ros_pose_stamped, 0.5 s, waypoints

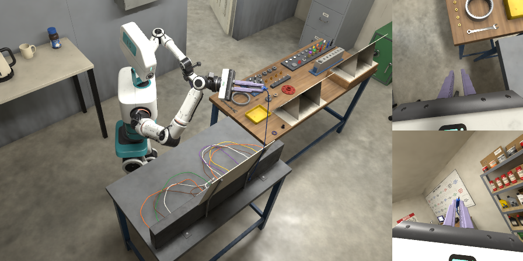R 559 -512 830, 88 -44 18, -24 -75 -62, 11. L 423 290 161, 26 14 -95, 47 -88 1, 22. Base. Camera 109 -1515 1716, 13 66 -74, 99 -14 4
right_pose: {position: {x: 0.5588, y: -0.5123, z: 0.8302}, orientation: {x: -0.539, y: 0.346, z: -0.763, w: 0.085}}
right_gripper: {position: 0.0105}
left_pose: {position: {x: 0.4232, y: 0.2905, z: 0.1607}, orientation: {x: -0.958, y: -0.242, z: -0.147, w: 0.034}}
left_gripper: {position: 0.0222}
base: {forward: 0.0000, left: 0.0000, turn_left: 0.000}

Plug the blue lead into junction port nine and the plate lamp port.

right_pose: {position: {x: 0.5816, y: -0.5822, z: 0.8165}, orientation: {x: -0.527, y: 0.387, z: -0.753, w: 0.067}}
right_gripper: {position: 0.0003}
left_pose: {position: {x: 0.4232, y: 0.2906, z: 0.1606}, orientation: {x: -0.958, y: -0.242, z: -0.146, w: 0.034}}
